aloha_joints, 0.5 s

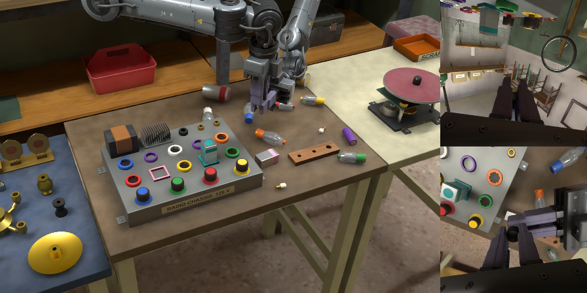R joints -1 1 -52 93 -19 -92 34, 251 70 197, 0 0 -100, -61 80 0, 19. L joints -11 31 -61 71 20 49 20, 249 73 167, 60 -80 0, 80 60 0, 11. Torso joints 724. Base. Camera 1132 -442 880, -70 32 -64, 41 91 2
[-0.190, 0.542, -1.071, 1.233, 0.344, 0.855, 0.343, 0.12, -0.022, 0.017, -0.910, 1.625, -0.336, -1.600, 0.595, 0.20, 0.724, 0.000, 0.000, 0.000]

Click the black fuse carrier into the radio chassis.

[-0.190, 0.542, -1.071, 1.233, 0.344, 0.855, 0.343, 0.28, -0.021, 0.017, -0.910, 1.624, -0.335, -1.601, 0.596, 0.00, 0.724, 0.000, 0.000, 0.000]
